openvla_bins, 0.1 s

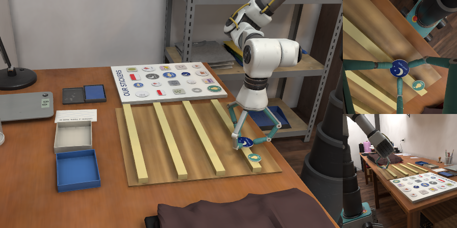R 207 101 1119, -6 86 50, 45 47 -76, 44, tips 0 -28 166, 25 15 167, -24 14 166. Base. Camera 636, 6 -86 -50

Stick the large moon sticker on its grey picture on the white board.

128 125 127 128 128 128 42 128 129 128 127 128 127 129 127 127 128 128 128
